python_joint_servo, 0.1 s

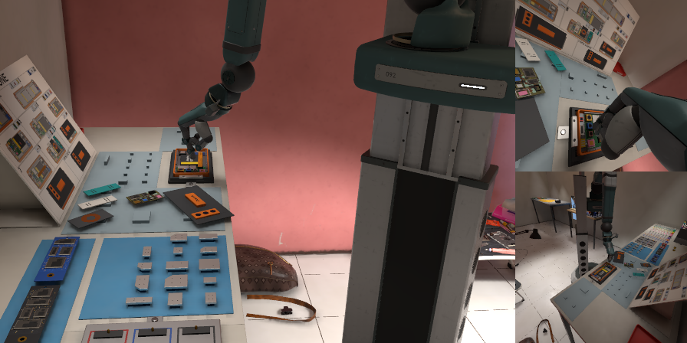R joints 91 61 112 -30 0, 67 -512 62, 0 0 -100, -2 -100 0, 0, tips 21 44 80, 17 48 125, 6 44 74. Torso joints 803. Base. Camera 1045 257 527, -79 -48 -38, -53 85 3
arm.servo_j([1.586, 1.063, 1.948, -0.516, 0.000])
arm.gripper.move(0.000)
arm.move_thumb(0.021, 0.044, 0.080)
arm.move_index(0.017, 0.048, 0.125)
arm.move_middle(0.006, 0.044, 0.074)
torso.move(0.803)
base.move(0.000, 0.000, 0.000)

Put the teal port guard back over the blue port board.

arm.servo_j([1.588, 1.064, 1.945, -0.514, -0.001])
arm.move_index(0.017, 0.048, 0.124)
base.move(0.058, -0.003, -0.127)
